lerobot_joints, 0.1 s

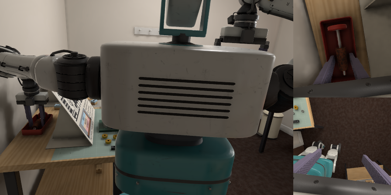R joints 138 57 -90 125 -44 106 -105, 261 -217 1197, 0 0 -100, 0 -100 0, 128. L joints 94 68 -121 54 108 -64 -5, 474 628 867, 9 2 -100, 21 -98 0, 46. Torso joints 397. Base. Camera -401 59 1327, 95 3 -31, 4 -100 5
{"right_j1.pos": 137.9, "right_j2.pos": 56.7, "right_j3.pos": -90.0, "right_j4.pos": 125.3, "right_j5.pos": -44.1, "right_j6.pos": 105.5, "right_j7.pos": -104.6, "right_grip.pos": 100, "left_j1.pos": 94.5, "left_j2.pos": 67.7, "left_j3.pos": -120.5, "left_j4.pos": 54.4, "left_j5.pos": 107.9, "left_j6.pos": -64.4, "left_j7.pos": -5.2, "left_grip.pos": 36, "t1.pos": 397.3, "forward.pos": 0.0, "left.pos": 0.0, "turn_left.pos": 0.0}

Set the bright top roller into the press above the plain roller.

{"right_j1.pos": 137.9, "right_j2.pos": 56.7, "right_j3.pos": -90.0, "right_j4.pos": 125.3, "right_j5.pos": -44.1, "right_j6.pos": 105.6, "right_j7.pos": -104.6, "right_grip.pos": 100, "left_j1.pos": 95.7, "left_j2.pos": 67.4, "left_j3.pos": -120.3, "left_j4.pos": 53.8, "left_j5.pos": 107.5, "left_j6.pos": -66.9, "left_j7.pos": -5.3, "left_grip.pos": 36, "t1.pos": 397.3, "forward.pos": 0.0, "left.pos": 0.0, "turn_left.pos": 0.0}
